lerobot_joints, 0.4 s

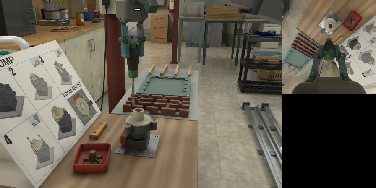R joints -23 106 223 223 0 -106 68, 851 345 265, 0 0 -100, 70 71 0, 32. Torso joints 514. Base. Camera 678 1035 407, 20 -92 -35, -98 -21 0
{"j1.pos": -23.3, "j2.pos": 105.9, "j3.pos": 223.2, "j4.pos": 223.2, "j5.pos": -0.1, "j6.pos": -105.9, "j7.pos": 67.7, "grip.pos": 34, "t1.pos": 514.4, "forward.pos": 0.0, "left.pos": 0.0, "turn_left.pos": 0.0}

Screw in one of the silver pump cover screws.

{"j1.pos": -23.4, "j2.pos": 106.0, "j3.pos": 223.1, "j4.pos": 223.1, "j5.pos": 0.0, "j6.pos": -105.8, "j7.pos": 3.7, "grip.pos": 0, "t1.pos": 514.4, "forward.pos": 0.0, "left.pos": -0.2, "turn_left.pos": 0.0}
